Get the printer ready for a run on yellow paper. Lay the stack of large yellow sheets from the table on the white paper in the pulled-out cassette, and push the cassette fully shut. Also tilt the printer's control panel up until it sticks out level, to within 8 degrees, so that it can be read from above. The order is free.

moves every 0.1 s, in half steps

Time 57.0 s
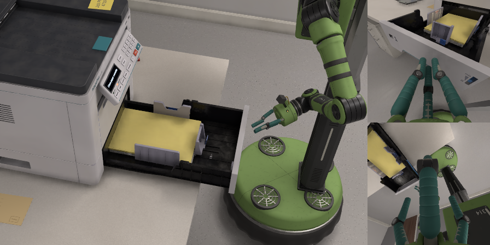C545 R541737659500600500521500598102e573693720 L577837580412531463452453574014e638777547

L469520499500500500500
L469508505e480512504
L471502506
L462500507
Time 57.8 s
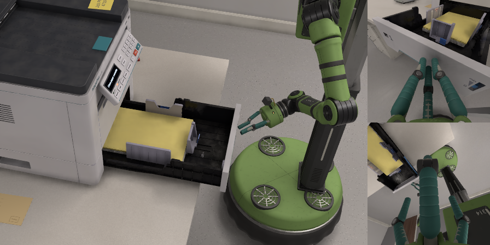C545 R541737659500600500521500598102e573693720 L564840582412531463452453574014e632781549

L377500525502512494500
L368500527500512494500
L364498527500514494500
L363498529502514494500
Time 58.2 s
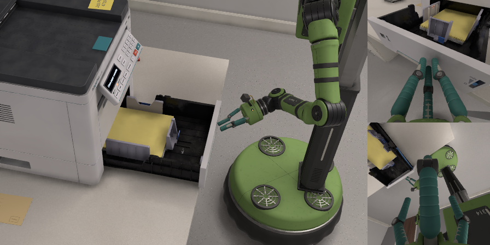C545 R541737659500600500521500598102e573693720 L545840586411534469455454577014e623785551

L363498529502514494500
L363498529501514496500
L363498529501514496500
L364500527502516494500e418512523
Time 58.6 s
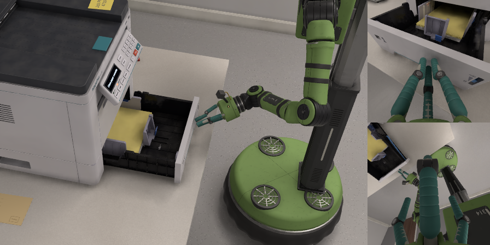C545 R541736659500600500521500598102e573693720 L524840591410536475460455580014e612788554

L364500527502516494500e415508524
L364500527502514494500
L366500528502514494500
L365498530502514494500
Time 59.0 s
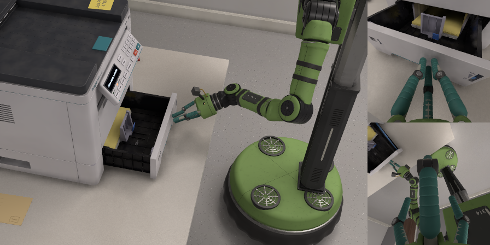C545 R541737659500600500521500598102e573693720 L503840595410540483465455582014e599790559

L366498528502514494500
L365498530502514494500
L366498528502514494500
L368498529502514494500
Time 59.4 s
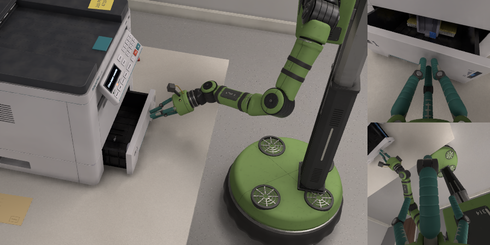C545 R541736659500600500521500598102e574693720 L482840599410543489469456584014e585789566

L377498527501514496500
L399498521501512496500
L426498515
L457500510
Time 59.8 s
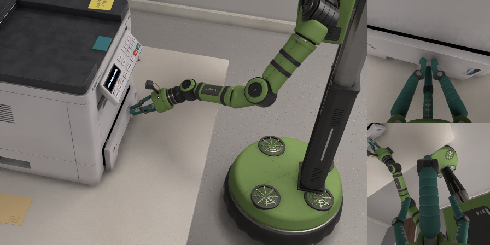C545 R541737659500600500521500598102e574693720 L465840603411545496474456586014e573787575

hold
L493500502500502500500
hold
hold
